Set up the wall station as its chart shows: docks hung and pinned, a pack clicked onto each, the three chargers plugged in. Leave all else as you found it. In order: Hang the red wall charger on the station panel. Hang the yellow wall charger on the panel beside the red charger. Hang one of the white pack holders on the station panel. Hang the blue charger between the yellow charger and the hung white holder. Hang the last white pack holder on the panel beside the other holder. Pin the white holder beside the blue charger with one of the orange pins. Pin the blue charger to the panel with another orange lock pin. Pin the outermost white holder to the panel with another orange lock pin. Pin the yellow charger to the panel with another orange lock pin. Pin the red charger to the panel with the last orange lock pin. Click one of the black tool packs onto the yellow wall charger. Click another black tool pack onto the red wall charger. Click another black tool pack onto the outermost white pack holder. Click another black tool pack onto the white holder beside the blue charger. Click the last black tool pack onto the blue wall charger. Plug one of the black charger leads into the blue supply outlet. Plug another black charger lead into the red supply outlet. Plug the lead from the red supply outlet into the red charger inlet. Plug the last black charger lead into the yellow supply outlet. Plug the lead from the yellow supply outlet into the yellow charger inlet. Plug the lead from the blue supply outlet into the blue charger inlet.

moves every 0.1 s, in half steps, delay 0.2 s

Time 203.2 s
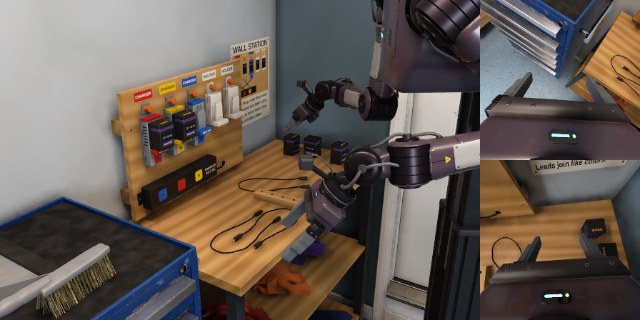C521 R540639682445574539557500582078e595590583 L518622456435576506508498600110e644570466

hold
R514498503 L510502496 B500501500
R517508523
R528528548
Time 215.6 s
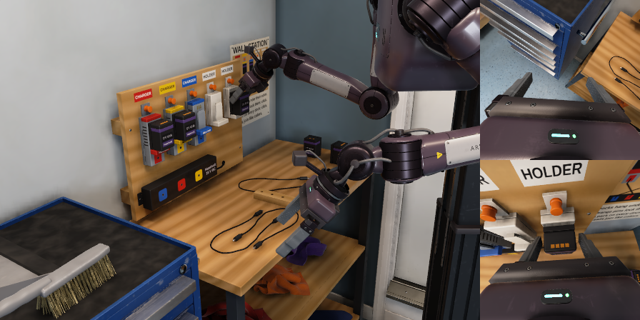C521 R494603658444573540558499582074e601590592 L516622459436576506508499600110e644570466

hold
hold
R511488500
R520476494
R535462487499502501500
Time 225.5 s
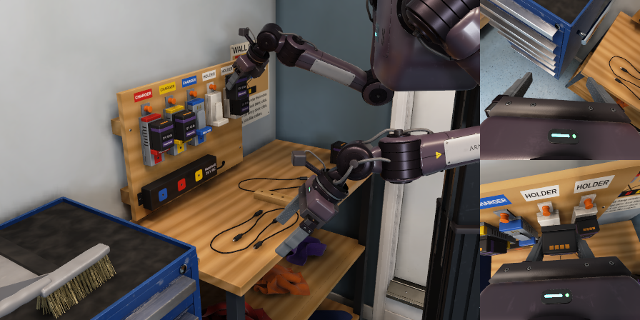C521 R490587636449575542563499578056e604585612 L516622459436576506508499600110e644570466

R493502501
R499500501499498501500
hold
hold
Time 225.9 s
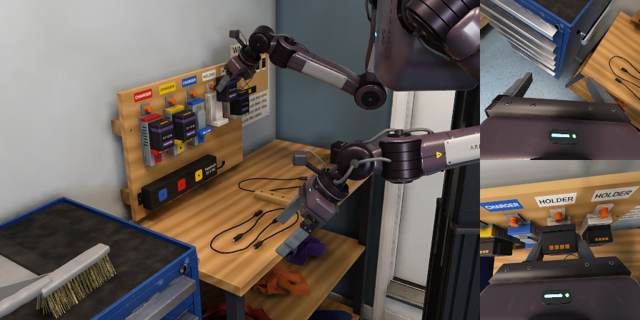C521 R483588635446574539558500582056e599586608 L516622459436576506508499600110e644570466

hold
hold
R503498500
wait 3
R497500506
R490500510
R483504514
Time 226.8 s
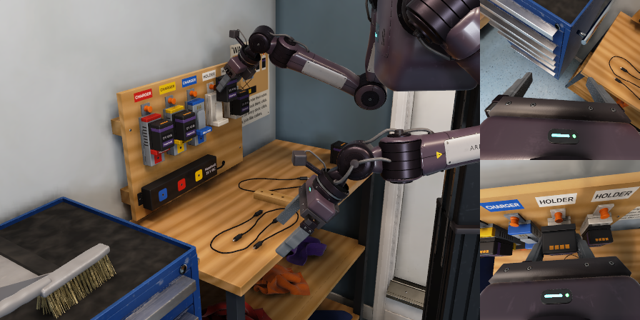C521 R483588635445574539557500582056e599586608 L516622459436576506508499600110e644570466

R480508517
R486514511
R494520506
R500530503
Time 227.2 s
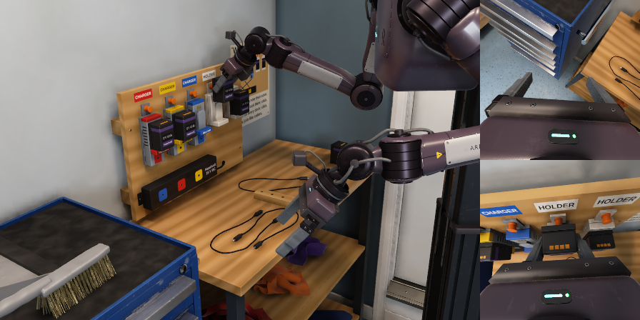C521 R480589638446575539557499582056e596586607 L516622459436576506508499600110e644570466

R500542503
R500556503499500501500
R500566503
R500564503
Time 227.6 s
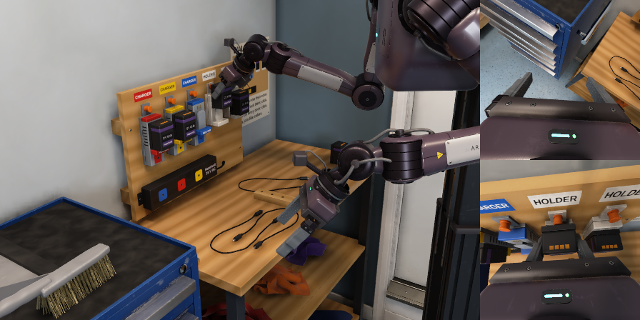C521 R479596638445574539557500582056e597586607 L516622459436576506508499600110e644570466

R500550503
R500532503
hold
hold
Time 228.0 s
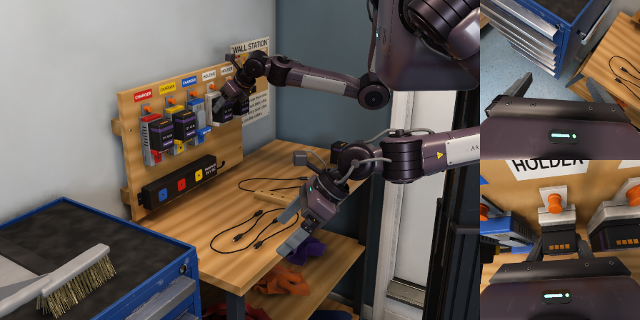C521 R479606638444574539557500582056e601586608 L516622459435576506508499600110e644570466

hold
R501520501497500497500
R501508501499500499500
R501498501
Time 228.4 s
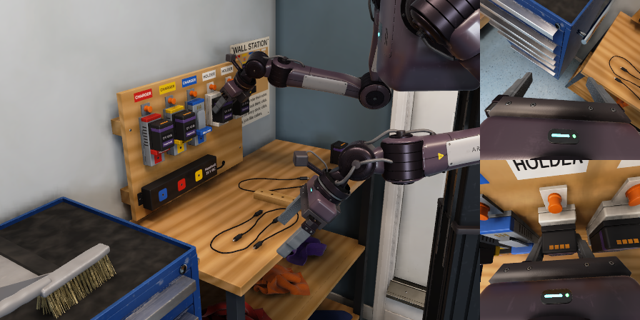C521 R479606638444573539557500582056e601586608 L517622459436576506508499600110e644571466

R503488500499500501500
R503486500
hold
L508504506
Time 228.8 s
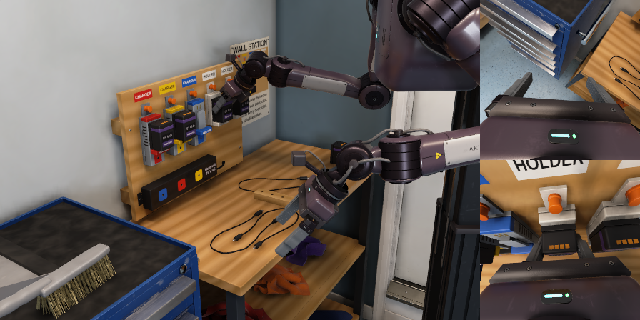C521 R479606638444573539557500582056e602586608 L516622459436576506508499600110e644571466

hold
R501490501500500503518
hold
hold
hold
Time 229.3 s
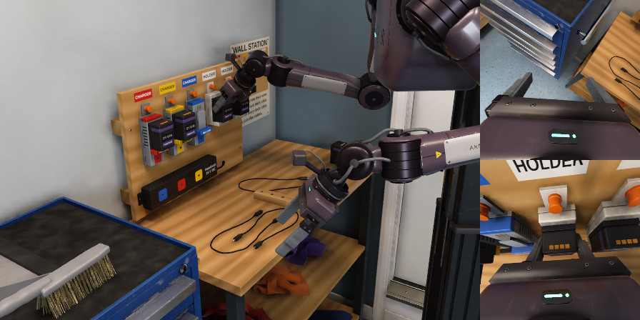C521 R479606638445574539557500582056e602586608 L516622459436576506508499600110e644570466

hold
R504502499
hold
hold
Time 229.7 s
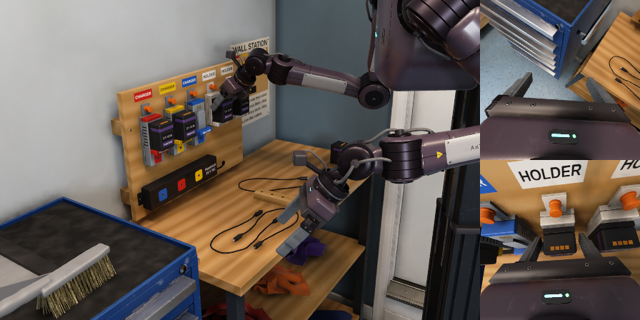C521 R479604638444572539558500582074e601586608 L516622459436576506508499600110e644570466

hold
hold
hold
hold
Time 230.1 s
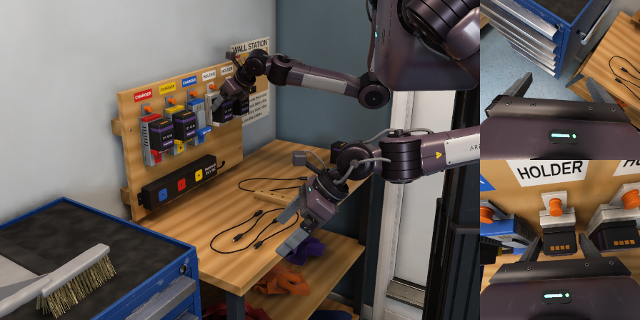C521 R479604638444573539558500582074e601586608 L516622459436576506508499600110e644570466

hold
R510492496
R520480489
R535470479
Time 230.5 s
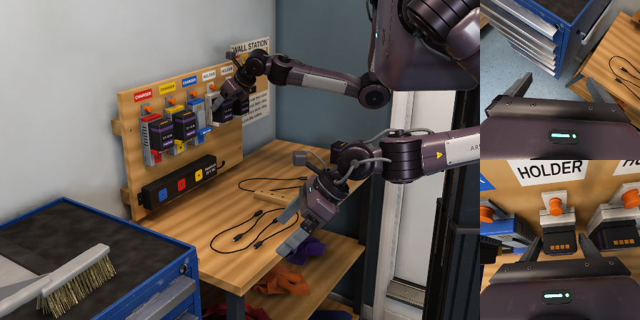C521 R479604638444573540558500582074e601586609 L516622459436576506508499600110e644570466

R551466472497498500504
R569478468
R584496465499500501500
R592510468
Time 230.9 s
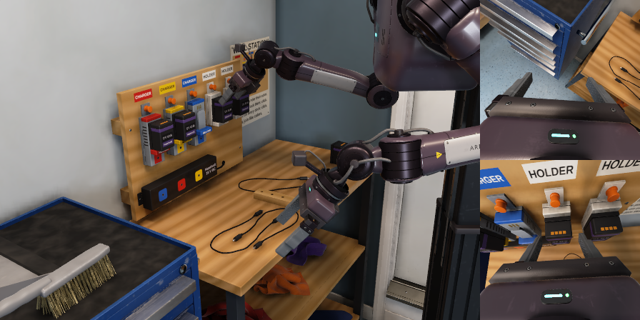C521 R488597633444573539557500582074e607586608 L516622459436576506508499600110e644570466

R595520476
R589528490497500500500
R581534507499502499500
R573538529e542466526
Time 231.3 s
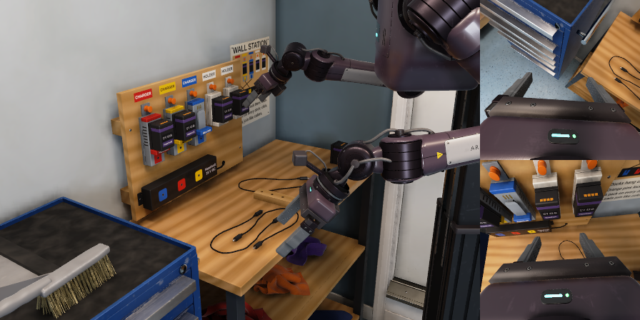C521 R509599626444572540558500582078e629580612 L516622459436576506508499600110e644570466

R568542548499502501500
R562546565499502501500
R558548578500502500500
R556552582500502500500
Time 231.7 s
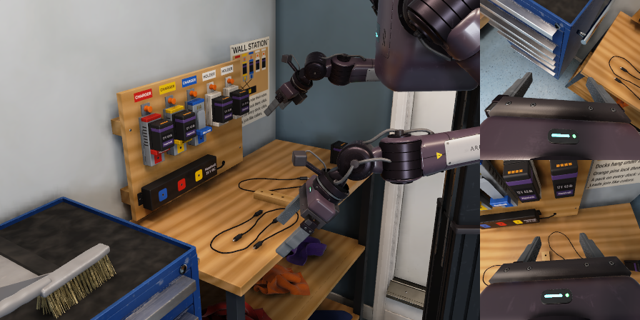C521 R525608632445573541560500580078e647572605 L516622459436576506508499600110e644571466

R560554581499502499500
R566548575
R573542568500502500500
R582536560500504500500
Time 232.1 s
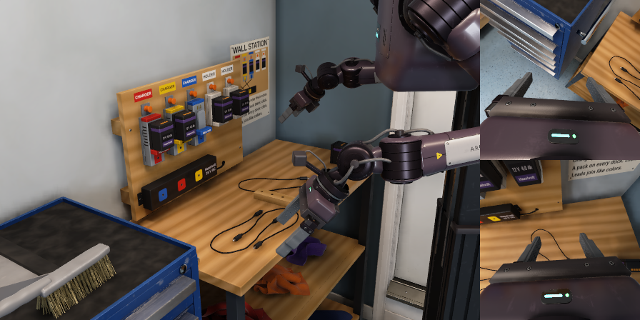C521 R537619648447574541561500579078e653570596 L516622459436576506508499600110e644571466

R589530553500504500500
R596524548500504500500
R599520546e511490458
R600520544500502500500e493512434
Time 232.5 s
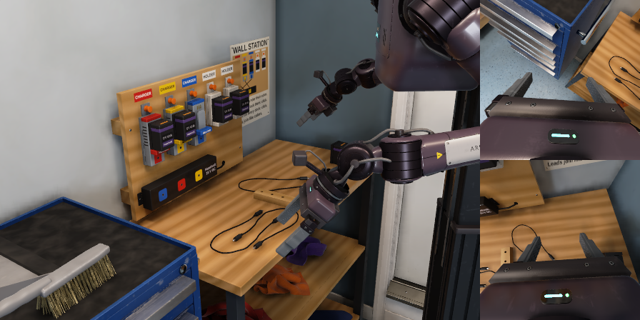C521 R555626660447574542563500578078e660564594 L516622459436576506508499600110e644571466

R599522543500504500500e483522435
R595528539499504499500e492510458
R589538536e492508472
R578556533500502500500e482518476
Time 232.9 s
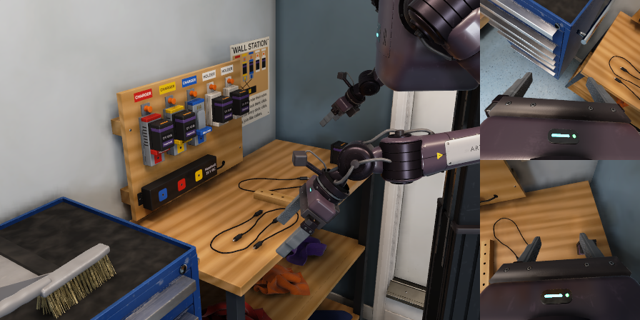C521 R577630669448574544565501576078e661563584 L516622459436576506508499600110e644571466

R564574527e482520484
R548580520500502497500
R535576516
R524558510
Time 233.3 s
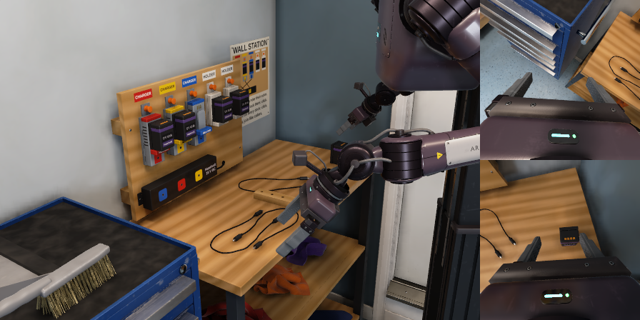C521 R592642675449574544566501575078e659565583 L516622459436576506508499600110e644571466

R517538506
R510520504
hold
hold
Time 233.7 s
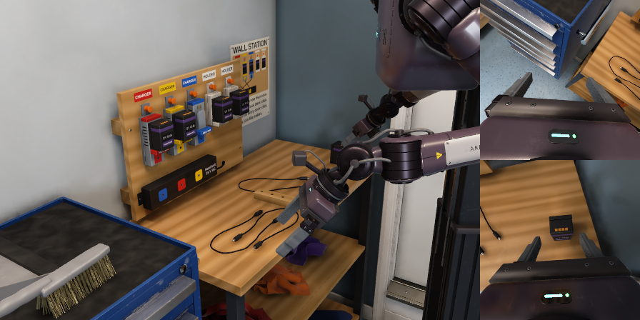C521 R597652676450574544566500575078e657568586 L516622459436576506508499600110e643571466

hold
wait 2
R503508506
hold
hold
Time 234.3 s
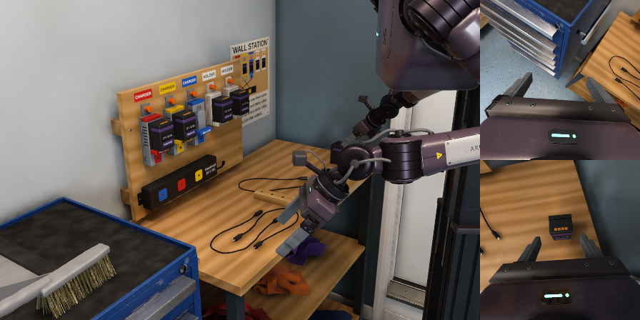C521 R597653676450575544566500575078e656568586 L516622459436576506508499600110e644571466

hold
R500510506
R496518510
R486528517
R480536523
